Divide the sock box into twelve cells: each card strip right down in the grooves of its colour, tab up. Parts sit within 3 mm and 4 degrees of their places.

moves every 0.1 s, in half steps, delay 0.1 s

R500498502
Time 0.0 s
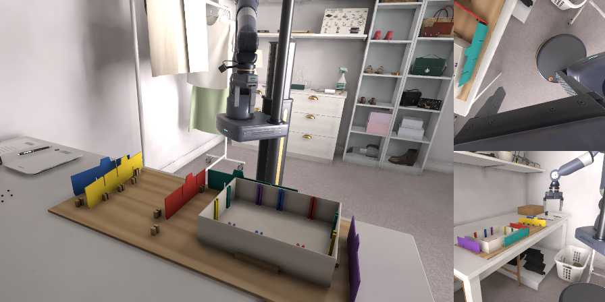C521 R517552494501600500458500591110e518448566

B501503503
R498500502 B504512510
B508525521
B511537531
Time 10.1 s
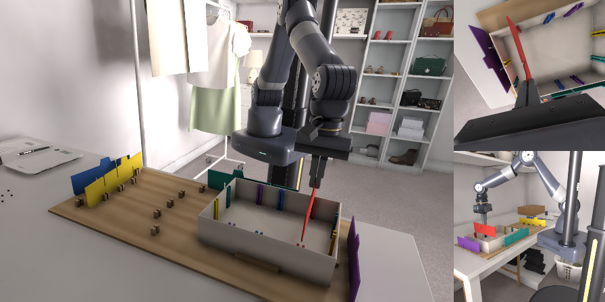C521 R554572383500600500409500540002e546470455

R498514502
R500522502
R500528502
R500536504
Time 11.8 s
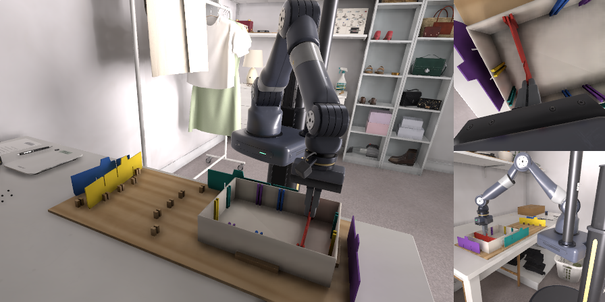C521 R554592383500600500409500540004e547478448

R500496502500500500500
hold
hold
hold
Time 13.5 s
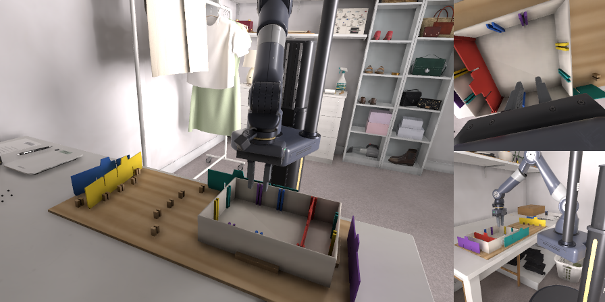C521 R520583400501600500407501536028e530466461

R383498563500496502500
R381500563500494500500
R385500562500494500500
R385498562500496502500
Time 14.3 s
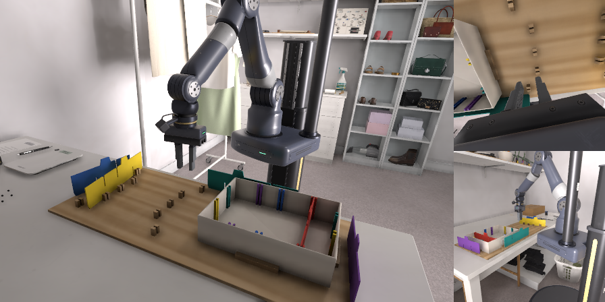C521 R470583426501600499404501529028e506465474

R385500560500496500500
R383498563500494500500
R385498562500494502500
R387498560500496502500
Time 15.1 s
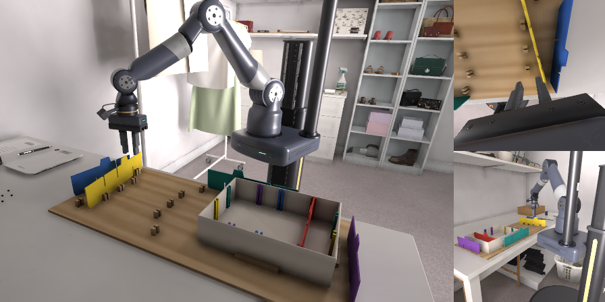C521 R421584451500600499402501522028e481476485

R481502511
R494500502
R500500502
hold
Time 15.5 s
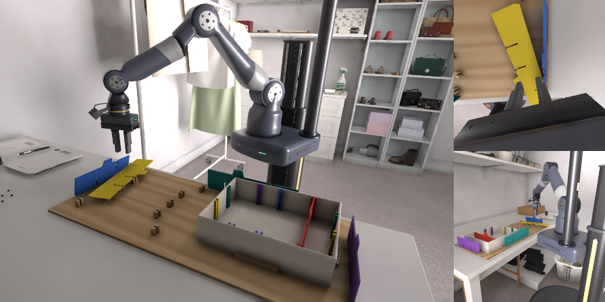C521 R415584454501600499402501521028e478479486

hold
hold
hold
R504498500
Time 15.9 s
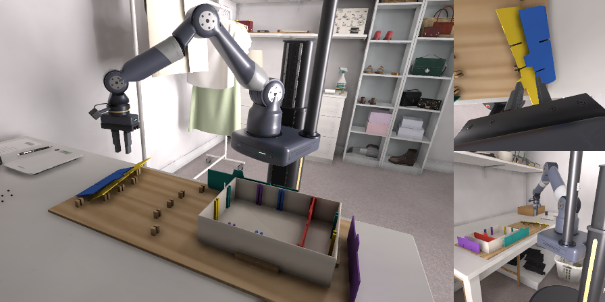C521 R415585454501600499402501521028e478479486

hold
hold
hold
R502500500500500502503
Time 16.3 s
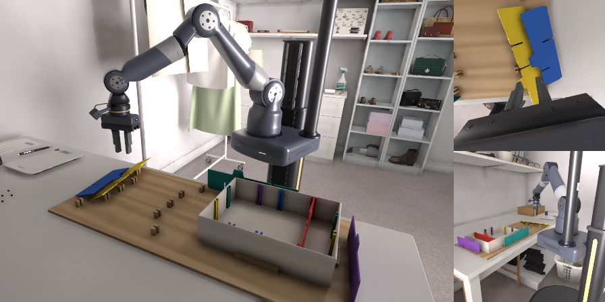C521 R416584454500600499402501521028e478478486

R504500502500500504500
R508498504503500510500
R510496505503500518500
R514496507505500526500
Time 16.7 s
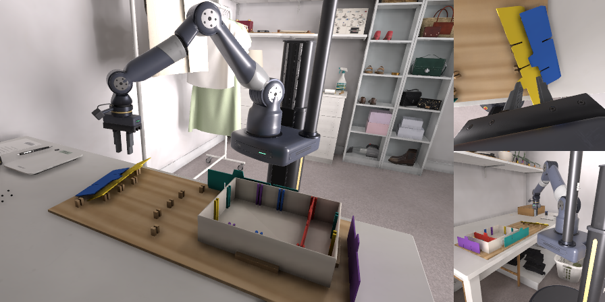C521 R416585454495600500402495521031e479477486

R517498509508500532500
R520496507508498536500
R521494509508498538500
R521494509508500538500
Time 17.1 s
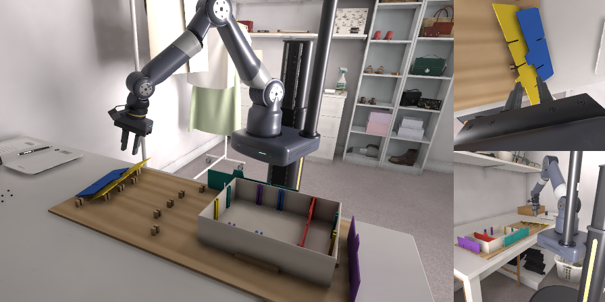C521 R420584456471596505406471520031e487470485

R521496509508500538500
R523500509508500538500
R521506509506500536500
R516522507506500534500
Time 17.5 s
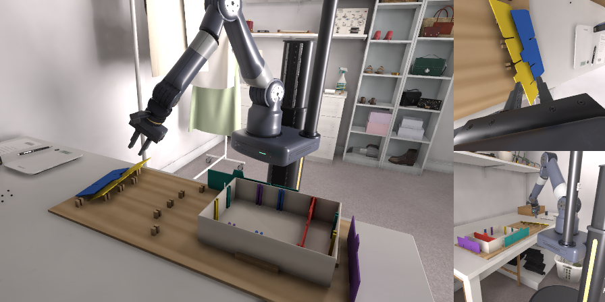C521 R425584458446584511418445517031e495466482

R514538505506500530500
R510544501503498520500
R506540502501498512500
R504530502500500508500
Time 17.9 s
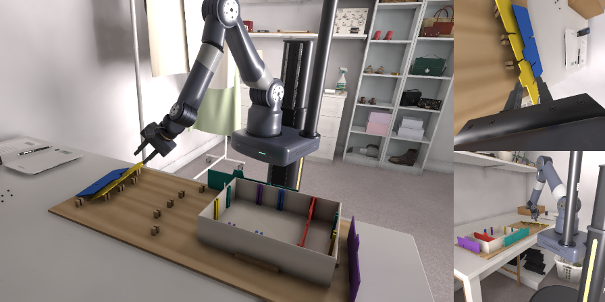C521 R428592458432573513429431514031e493472475

R500516502
hold
R500500502
hold
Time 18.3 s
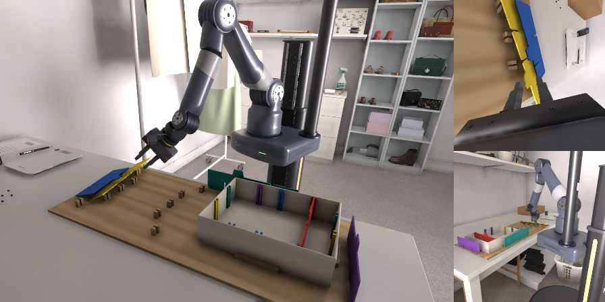C521 R428596459430571513431429514031e491475472

hold
hold
hold
R500498502
R498498502
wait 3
R496504504
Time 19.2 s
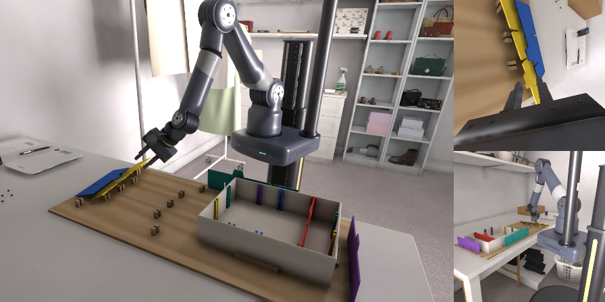C521 R428596459431571513431429514031e491475472

R492510508500500498500
R487516511500498498500
R485518511
R486516509
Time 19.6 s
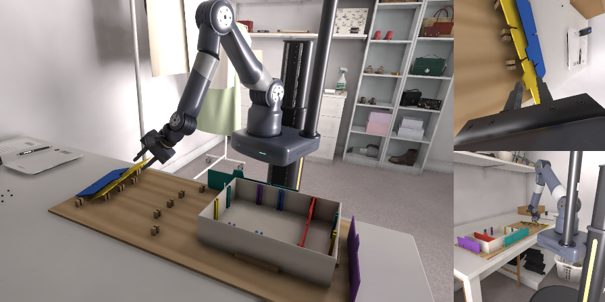C521 R426598460431571513430430514031e489477472

R488510505
R492506502
R496504502
R498500502
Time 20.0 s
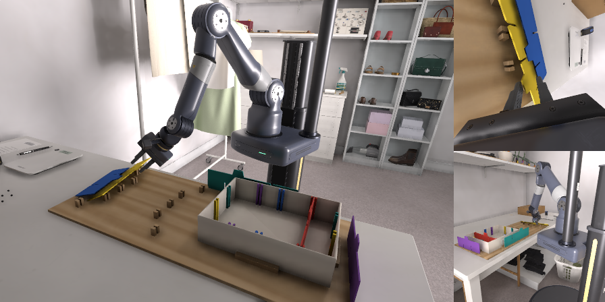C521 R423601461431571513430430514031e486479472

R496496502
R494492502
R494490502
R494490502
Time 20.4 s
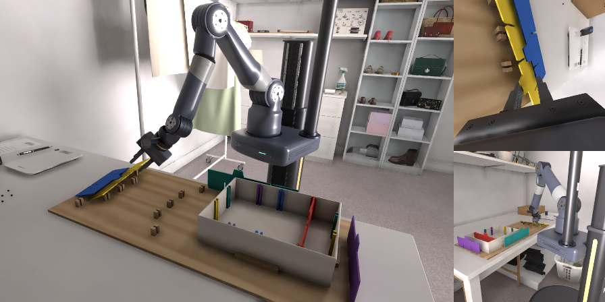C521 R422600461431571513430430514031e486479473

R492490502
R494492502
R496494502
R498496502
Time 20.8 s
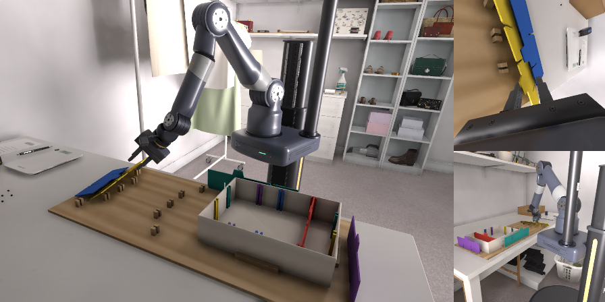C521 R421599461431571512430430514031e486478474

hold
hold
R500498502500500500485
hold
hold
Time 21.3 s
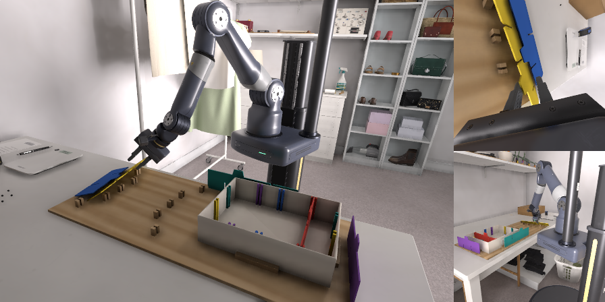C521 R421598461431571512430430514027e486478474

hold
R500498502500500500484
hold
hold
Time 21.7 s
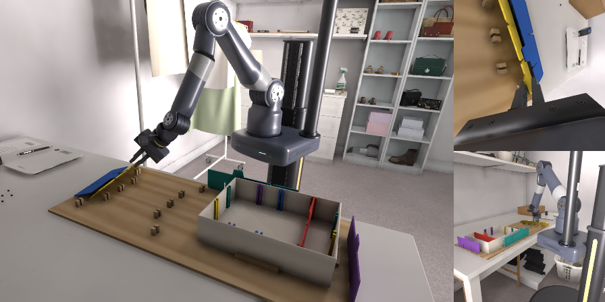C521 R421598461431571513430430514007e486478474

hold
R502500500
hold
hold
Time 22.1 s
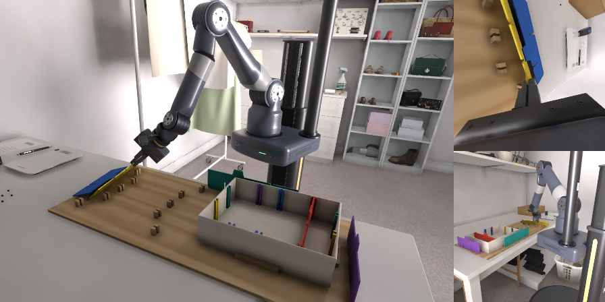C521 R421598461431571512430430514002e486478474

hold
R504498502
R508498500
R514496497
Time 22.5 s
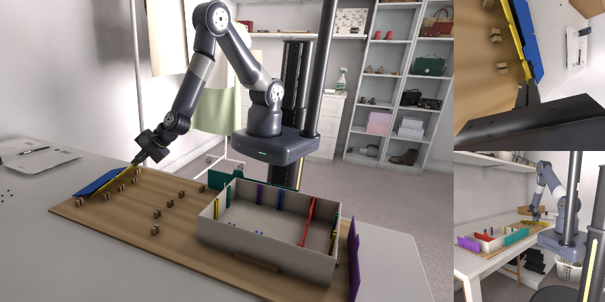C521 R421598461431571512430430514002e486478474

R520492497
R526484497
R528474496
R530460492498502498500
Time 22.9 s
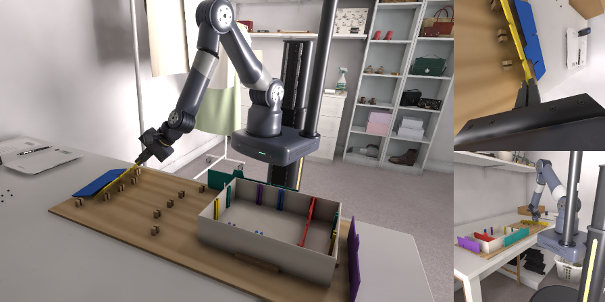C521 R426596460431572513430430513002e489476474

R535444488498506496500
R539426478497512490500
R544414465497518484500
R551410453495526478500
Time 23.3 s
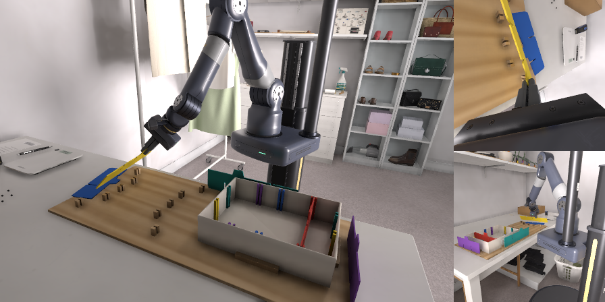C521 R433582456436575516427434519002e499467477

R563412440490534472500
R574422430486540467500
R582450425482542465500
R586472425478546465500
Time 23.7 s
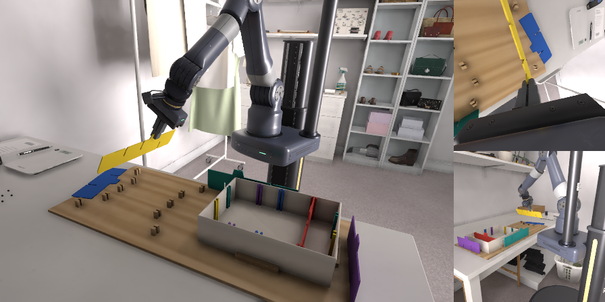C521 R448565443458588523423452543002e511459480

R584486429476548469500
R586492433474548471500
R589496437470548474500
R593496439471548478500
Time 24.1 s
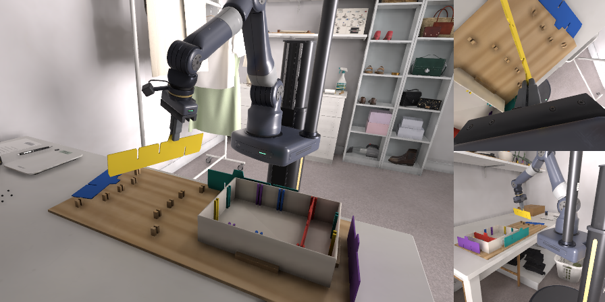C521 R466562427486598516436479574002e514459478

R597496441473548481500
R601498436479548487500
R604500432486548493500
R606500428492548498500
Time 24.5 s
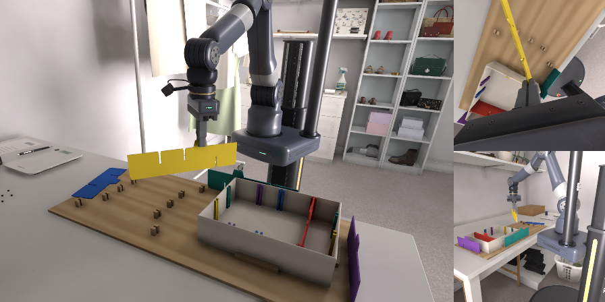C521 R488562414500600501464499593002e519458477

R608500426496548500500
R610498426500548498500
R610498426500548498500
R610500426498548500500
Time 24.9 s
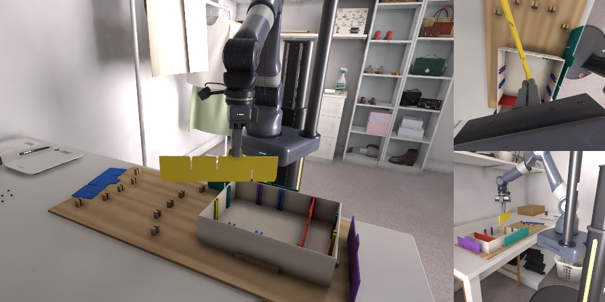C521 R511561398501600500500500600002e527460471

R604500428498546500500
R597502435500542498500
R579508446500534498500
R556520461498524500500
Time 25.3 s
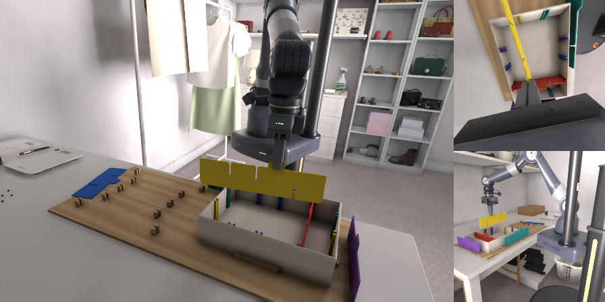C521 R533562383501600500532500595002e536466460

R533534478498514500500
R514538491500508500500
R502528500
R500516502
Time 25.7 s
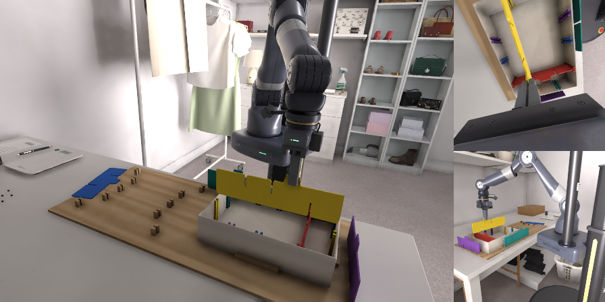C521 R540569378501600500541500591002e540471454

hold
hold
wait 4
R498498504
hold
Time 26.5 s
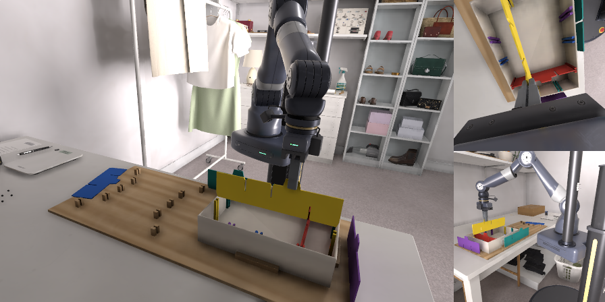C521 R540571378501600500541500591002e540472453

hold
hold
R500502502
R500508502
R500512502500498502500
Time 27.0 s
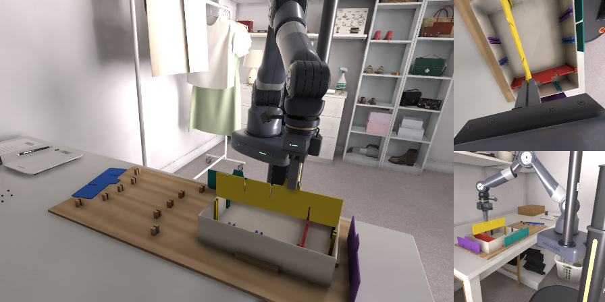C521 R540571378501600500541500591002e540472453

R500512502
R500512502
R498514502
R498520502
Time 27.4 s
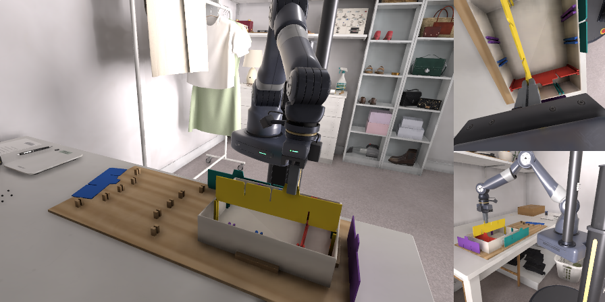C521 R540574378500600500540500592002e540473452

R500526502500500500500
R500538500
R500546500
R500548502
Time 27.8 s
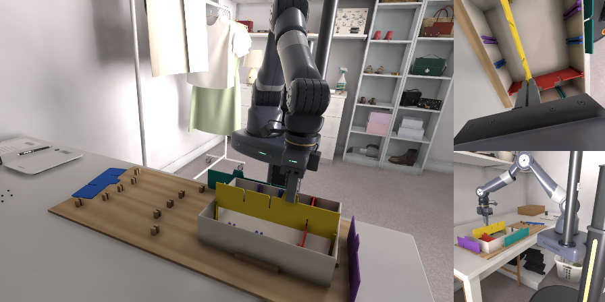C521 R540580378499600501540500591002e540475450

R500548502
R500544502
R500540502
R498530502
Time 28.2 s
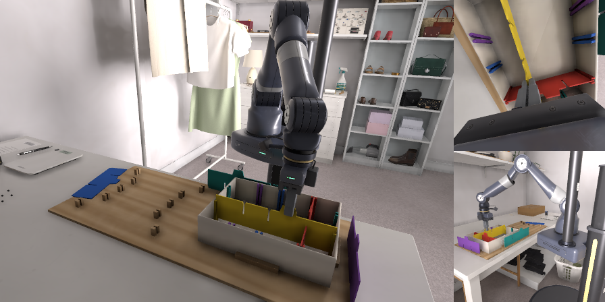C521 R540589378499600501541500591002e540479446

R498522502
R500514502
hold
hold
R500506502500500498526
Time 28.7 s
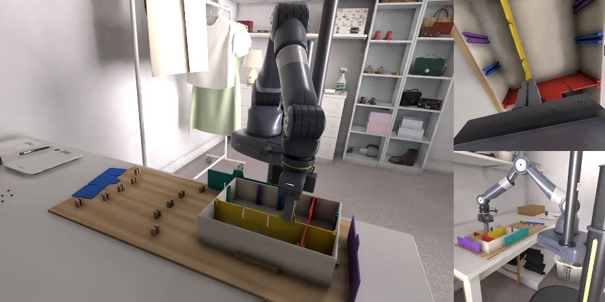C521 R540592378499600500541500591002e540481445

R500504502
hold
R498496502
hold
